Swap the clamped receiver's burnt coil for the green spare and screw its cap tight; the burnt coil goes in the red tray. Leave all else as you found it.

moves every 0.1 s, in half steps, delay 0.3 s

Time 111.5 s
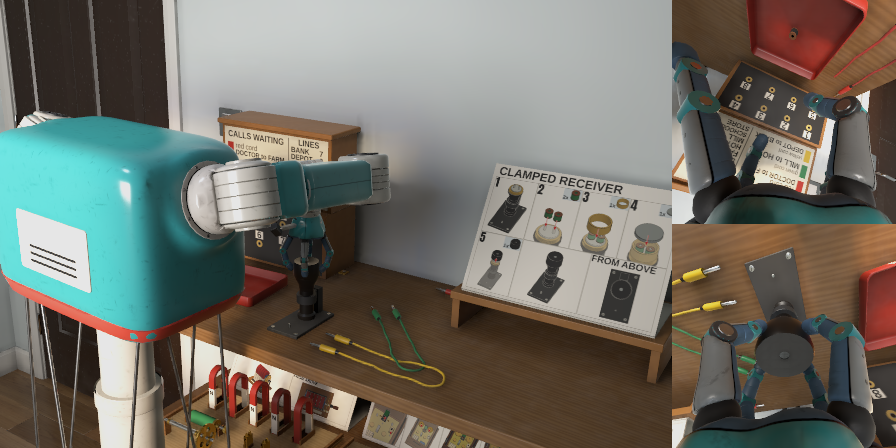C518 R485664670500600500517500599053t500467622i533500622m500534623r467500623e513594605 L427646709544575550433564462060t500537623i595500610m500463623r405500610e335596702

R499496498499604498500
R500496497499604498500
R500496497498602501500
R500496497498602501500
R499496496498602501500
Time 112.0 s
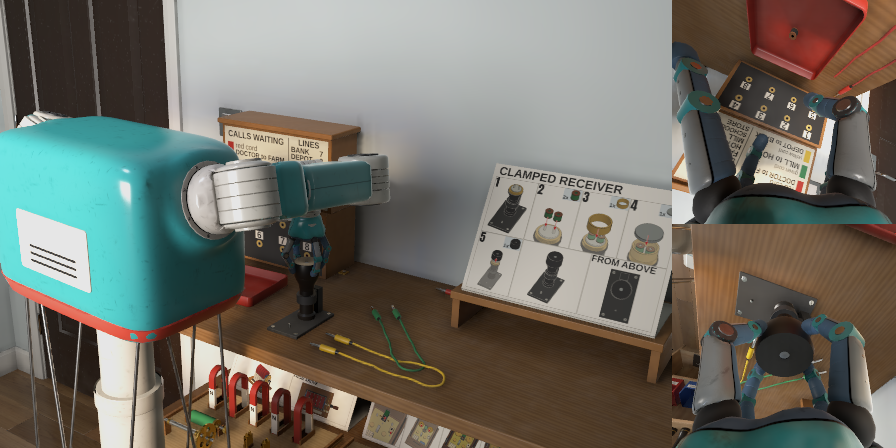C518 R485664670501600500591499541053t500467622i533500622m500534623r467500623e513594605 L427646709544575550433564462060t500537623i595500610m500463623r405500610e335596702

R499496496498604501500e504510495
R499496496498604501500
R499496496497602500500
R499496496497602500500
R499496496500602500500
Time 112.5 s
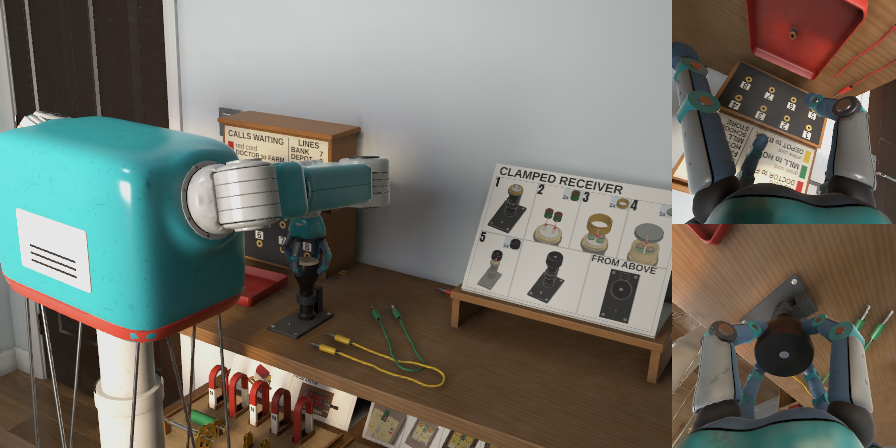C518 R485664670500600500585500448053t500467622i534500622m500534623r467500623e513595605 L427647709544575550433564462060t500537623i595500610m500463623r405500610e335596702

R499496496500602500500
R499496496498604501500
R498496497498604501500
R498496497498602501500
R498496497498602501500
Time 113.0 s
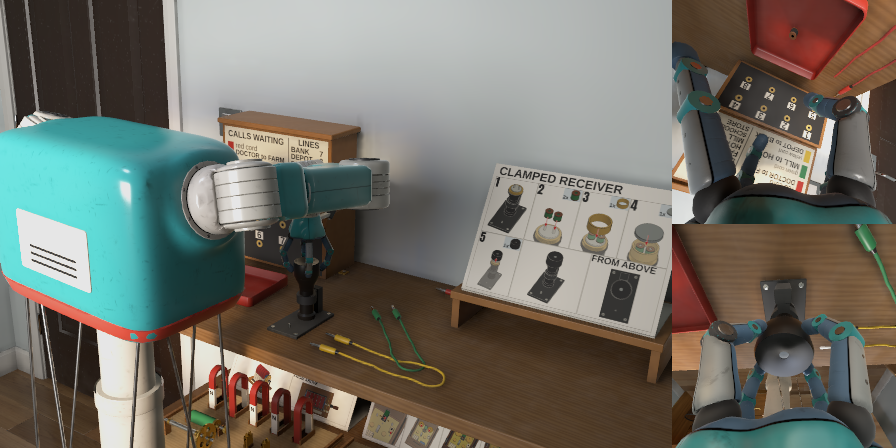C518 R485664670501600500515500401053t500467622i533500622m500534623r467500623e513596605 L427647709544575550433564462060t500537623i595500610m500463623r405500610e335596702

R498496497498600501500
R498496497500588500500
R498496497500574500500
R498496497501566502500
R498496497501566502500
